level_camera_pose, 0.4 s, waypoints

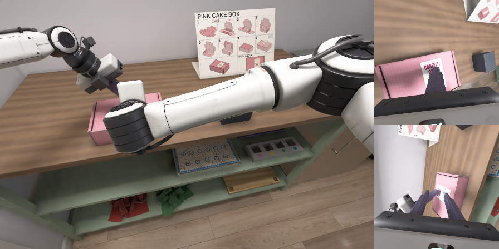R -136 316 391, -21 50 84, 11 86 -49, 50. L -196 383 493, 42 87 26, 88 -46 13, 0. Base. Head 0 46. Camera 1341, 0 72 70, 100 0 0
R466579348479550584511586451050 L451596373542587526588454513000 B500500500 E500500

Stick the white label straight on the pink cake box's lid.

R470572348480550584512586451050 L452599368542587526588454513000
